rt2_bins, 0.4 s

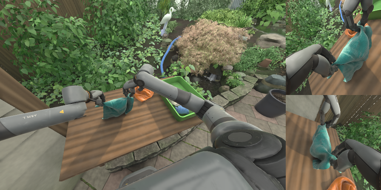R 570 -90 200, 0 0 -100, 58 82 0, 1, tips 18 45 120, 25 61 124, 6 63 124, -14 58 121. L 560 97 201, 0 0 -100, -93 37 0, 3, tips 19 -40 122, 25 -59 124, 6 -58 124, -13 -54 121. Base. Camera 126 -26 682, 64 -23 -73, -33 -94 0

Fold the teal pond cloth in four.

0 124 127 152 128 128 114 255 128 128 128 128 128 128 128 128 128 128 128 128 130 128 152 128 128 106 255 128 128 128 128 128 128 128 128 128 128 128 128 128 128 128
